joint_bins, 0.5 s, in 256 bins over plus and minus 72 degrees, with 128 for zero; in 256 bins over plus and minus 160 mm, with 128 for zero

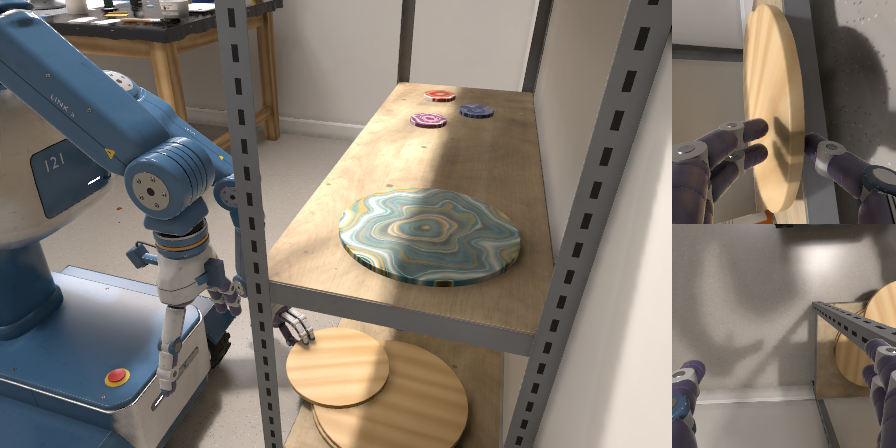R joints 149 0 97 0 -52 -90, 545 -225 585, 0 0 -100, 0 100 0, 126, tips 0 -75 146, 12 74 147, -12 74 147. L joints 56 13 63 -38 81 1, 502 243 134, 85 -41 -34, -31 15 -94, 27, tips 0 23 145, 12 -21 146, -12 -21 146. Torso joints 274. Camera 853 -623 1041, -25 82 -51, 95 30 0

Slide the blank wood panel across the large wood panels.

128 128 128 128 128 128 255 128 128 128 128 128 128 128 128 128 151 131 164 128 112 116 52 128 128 128 128 128 128 128 128 128 128
